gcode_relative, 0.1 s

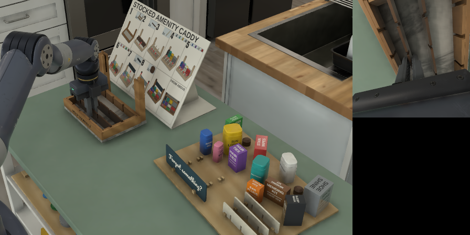R 576 399 40, 0 0 -100, 100 0 0, 8. Base. Camera -34 -794 963, 51 63 -59, 78 -62 0

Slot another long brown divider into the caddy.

G91 G1 X0.0 Y0.0 Z0.0 A0.0 B0.0 C0.0 S17.1
